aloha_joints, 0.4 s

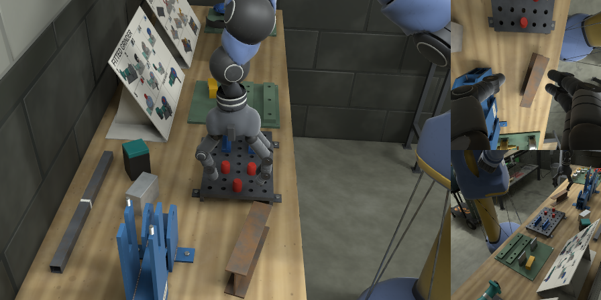R joints -40 138 37 122 -58 26 18, 632 -298 187, -7 5 -100, -78 62 9, 82, tips 0 -53 177, 15 52 178, -15 52 178. Torso joints 603. Camera 1110 359 868, -45 -66 -61, -84 54 3
[-0.706, 2.400, 0.651, 2.123, -1.016, 0.460, 0.308, 0.54, 0.000, -0.053, 0.177, 0.015, 0.052, 0.178, -0.015, 0.052, 0.178, 0.603]

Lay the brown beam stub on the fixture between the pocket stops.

[-0.840, 2.478, 0.760, 2.106, -0.964, 0.410, 0.629, 0.54, 0.000, -0.053, 0.176, 0.015, 0.052, 0.178, -0.015, 0.052, 0.178, 0.604]
